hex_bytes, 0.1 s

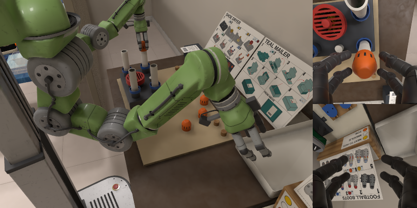R 225 472 392, 56 82 -11, 18 1 98, 60, tips 18 -38 147, 18 38 147, -18 38 147, -18 -38 147. L -112 598 1221, 1 100 1, -16 0 99, 49, tips 19 33 146, 18 -33 146, -18 -33 146, -18 33 147. Base. Camera 839, -4 65 76, 100 6 0

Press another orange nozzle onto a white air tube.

80080080080080080085D8008008008008008008008008008008008007F27F972680080080096C800800800800800800800800800800800800800800800
